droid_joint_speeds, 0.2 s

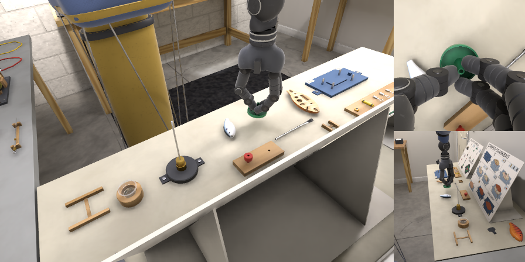R joints 96 0 -116 100 -64 0 150, 619 184 80, 1 0 -100, 77 64 1, 0, tips 0 -11 176, 15 12 178, -15 5 176. Torso joints 835. Base. Camera 1037 -196 484, -68 30 -66, 48 87 -10

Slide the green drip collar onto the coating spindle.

[0.22, 0.43, 0.04, 0.34, -0.04, 0.10, -0.11, 1.00, 0.000, 0.000, 0.000, 0.000, 0.000, 0.000, 0.000, 0.000, 0.000, 0.000, 0.000, 0.000, 0.00]
